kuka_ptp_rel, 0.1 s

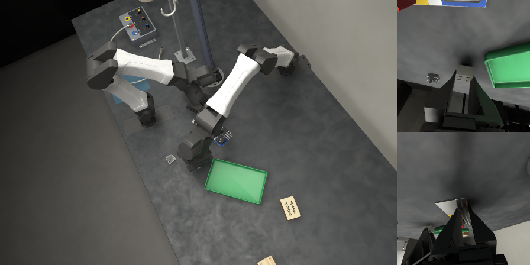R joints 80 -18 145 34 113 49, 134 -86 18, 44 23 -87, -46 89 1, 19. L joints 60 46 64 44 82 -12, 312 -167 25, 11 -45 -89, 96 27 -2, 31. Camera 708 -185 1117, -42 5 -91, 34 94 -11

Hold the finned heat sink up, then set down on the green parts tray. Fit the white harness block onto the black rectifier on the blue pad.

R: PTP_REL {A1 -0.43, A2 -0.08, A3 -0.53, A4 1.08, A5 -0.45, A6 -0.49}
R: GRIP(8.7)
L: PTP_REL {A1 -0.61, A2 -3.04, A3 -0.51, A4 2.62, A5 0.74, A6 1.22}
L: GRIP(21.4)
